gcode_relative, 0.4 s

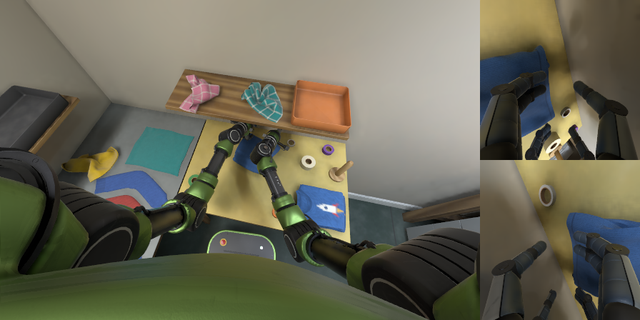R 635 -105 87, 52 -23 -82, -75 33 -57, 41, tips 0 -30 146, 12 29 147, -12 28 147. L 688 17 87, 50 -28 -82, 71 -41 57, 42, tips 0 30 146, 12 -29 147, -12 -29 147. Base. Camera 97 8 876, 45 6 -89, 13 -99 0

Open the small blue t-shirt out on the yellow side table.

T1 G91 G1 X4.1 Y6.6 Z-6.3 A0.9 B1.8 C0.3 S39.2
T1 M100 (thumb) 0.0 -0.7 0.0
T1 M100 (middle) 0.0 -0.8 0.0
T2 G91 G1 X-1.2 Y-1.7 Z-6.3 A1.0 B1.9 C-0.2 S39.0
T2 M100 (thumb) 0.0 0.7 0.0
T2 M100 (index) 0.0 0.2 0.0
